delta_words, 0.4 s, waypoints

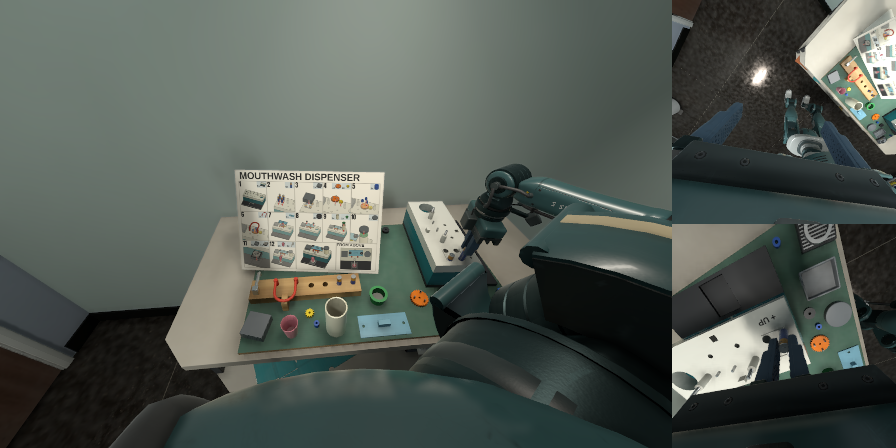R 355 452 405, 0 100 1, -15 1 -99, 13. L -436 0 54, 0 100 0, 82 0 57, 110. Base. Head -35 42. Camera 620, 0 67 74, 100 0 0

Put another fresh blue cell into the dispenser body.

R down 2 away 2 tipaway 0 close 13 L down 1 B500500500 E500500
